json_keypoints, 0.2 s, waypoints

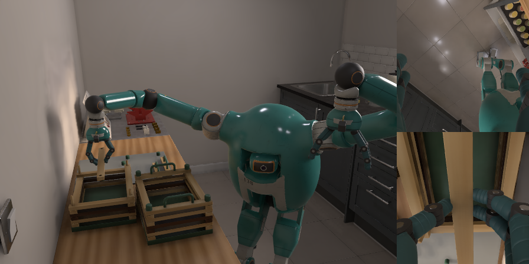R 421 -584 1009, 0 0 -100, 68 -74 0, 20, tips 0 -20 144, 12 17 146, -12 17 146. L 400 314 1168, 0 0 -100, 0 -100 0, 126, tips 0 75 145, 12 -74 147, -12 -74 147. Base. Camera 1390 405 1552, -83 -46 -31, -48 88 -2
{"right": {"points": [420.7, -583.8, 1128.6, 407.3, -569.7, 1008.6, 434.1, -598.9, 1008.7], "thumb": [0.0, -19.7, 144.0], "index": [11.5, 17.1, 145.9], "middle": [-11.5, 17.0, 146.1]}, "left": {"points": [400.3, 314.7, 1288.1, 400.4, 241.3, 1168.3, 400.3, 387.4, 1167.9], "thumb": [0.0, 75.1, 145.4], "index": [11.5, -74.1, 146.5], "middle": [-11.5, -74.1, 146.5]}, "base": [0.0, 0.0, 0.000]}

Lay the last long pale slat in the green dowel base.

{"right": {"points": [418.9, -585.1, 1128.9, 410.7, -576.2, 1008.9, 427.6, -594.6, 1009.0], "thumb": [0.0, 7.3, 131.1], "index": [11.5, -4.1, 136.7], "middle": [-11.5, -5.0, 137.0]}, "left": {"points": [398.3, 313.3, 1288.8, 398.7, 240.1, 1169.0, 398.6, 386.2, 1168.7]}, "base": [8.8, 8.5, 0.000]}
